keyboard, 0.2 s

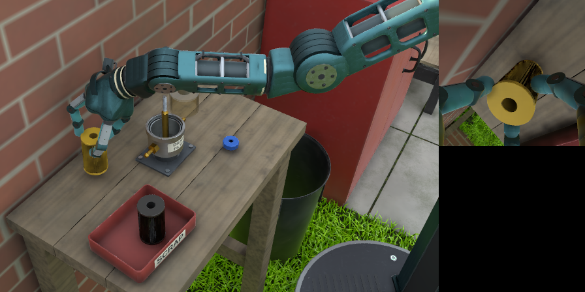R -215 749 781, -37 93 0, 88 36 -31, 46, tips 0 -30 151, 28 16 152, -28 16 151. Camera 1676, 3 70 72, 100 -5 0

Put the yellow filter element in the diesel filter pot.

> d15 r36 w7 e1 x15
